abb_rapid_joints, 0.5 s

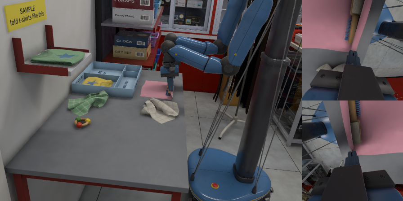R joints -18 5 99 3 -113 -71, 411 -96 881, -16 -1 -99, 99 0 -16, 2. L joints -17 7 97 3 -112 -72, 421 97 881, -17 0 -99, -99 0 17, 2. Torso joints 756. Base. Camera 448 1448 1443, 5 -90 -43, -99 -9 7
T_ROB_R: MoveAbsJ [-18.2,5.0,98.7,2.8,-112.6,-71.1], vmax, fine, tool0;
T_ROB_R: g_MoveTo 1.9;
T_ROB_L: MoveAbsJ [-17.4,6.5,96.9,3.1,-112.4,-71.7], vmax, fine, tool0;
T_ROB_L: g_MoveTo 1.7;
Set_torso [755.7];
Set_base [0.0,0.0,0.0];

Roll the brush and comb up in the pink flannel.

T_ROB_R: MoveAbsJ [-16.4,11.1,88.9,4.3,-114.1,-72.5], vmax, fine, tool0;
T_ROB_R: g_MoveTo 0.0;
T_ROB_L: MoveAbsJ [-15.7,12.6,85.9,4.4,-112.4,-73.2], vmax, fine, tool0;
T_ROB_L: g_MoveTo 0.0;
Set_base [-0.1,0.0,0.0];
